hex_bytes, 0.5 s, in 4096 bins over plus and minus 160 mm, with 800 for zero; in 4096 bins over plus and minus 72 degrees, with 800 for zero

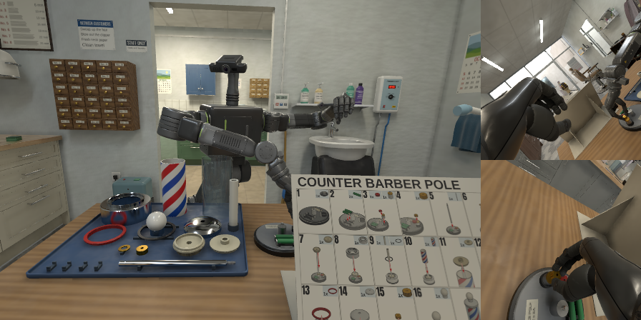R 186 323 672, 3 100 1, 92 -2 -39, 9, tips 15 34 123, 24 58 125, 7 57 125, -10 43 56, -22 42 51. L 389 32 941, -24 71 -66, 36 69 63, 16, tips 15 -31 124, 21 -62 125, 4 -62 126, -12 -62 122, -28 -65 109. Base. Camera 397, 0 22 98, 100 -2 0

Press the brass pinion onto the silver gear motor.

8057F88488047F2800FFF8107F48048008008008008008008008008008008008008028027FC800800800D5D800800800800800800800800800800800800800800800800800800
